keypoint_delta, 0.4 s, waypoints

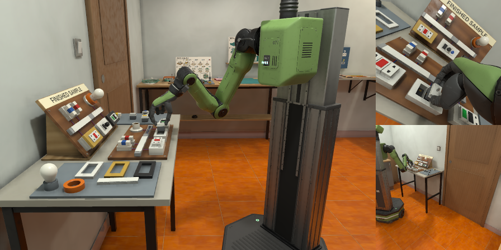R -116 317 1117, -3 100 2, -100 -3 2, 26, tips 15 28 124, 24 70 125, 7 70 125, -10 43 56. Base. Camera 1200, 0 28 96, 100 1 0

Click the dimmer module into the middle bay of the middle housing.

R499506500486499499515500498t503525491i498487496m499486495r500500500 B500500500
